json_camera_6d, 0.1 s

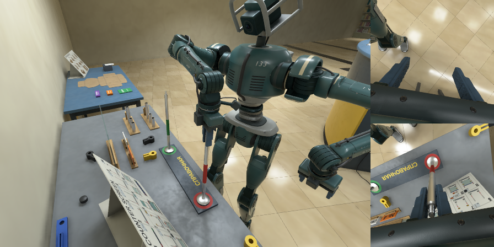R 76 59 645, 1 85 53, 30 50 -81, 16. L 477 231 685, 36 63 69, 58 42 -69, 82. Base. Camera 721, 0 -85 -52
{"right": {"position": [0.076, 0.059, 0.645], "rotation": [0.953, -0.171, 0.250, 0.302, 0.497, -0.813], "gripper": 0.016}, "left": {"position": [0.477, 0.231, 0.685], "rotation": [0.728, -0.651, 0.217, 0.585, 0.424, -0.692], "gripper": 0.082}, "base": [0.000, 0.000, 0.000]}

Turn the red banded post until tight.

{"right": {"position": [0.076, 0.058, 0.645], "rotation": [0.984, 0.082, -0.157, -0.177, 0.524, -0.833], "gripper": 0.011}, "left": {"position": [0.477, 0.231, 0.685], "rotation": [0.728, -0.651, 0.217, 0.585, 0.424, -0.692], "gripper": 0.082}, "base": [0.000, 0.000, 0.000]}
